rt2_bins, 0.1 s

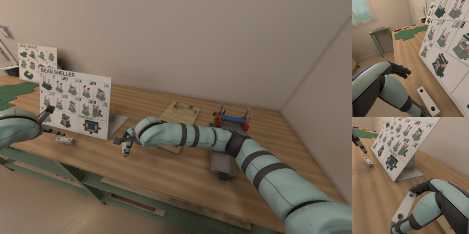R 506 84 79, -4 49 -87, 100 9 0, 72, tips 13 -1 105, 20 85 106, 5 82 105. L 629 384 90, 46 -18 -87, -37 -93 0, 81, tips 13 11 103, 21 -89 104, 5 -90 105. Base. Camera 174 -21 476, 75 -22 -63, -24 -97 4

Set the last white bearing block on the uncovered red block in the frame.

0 128 128 128 128 128 128 74 128 128 128 128 128 128 128 128 128 128 128 118 128 127 129 0 128 128 128 128 128 128 128 128 128 128 128 128
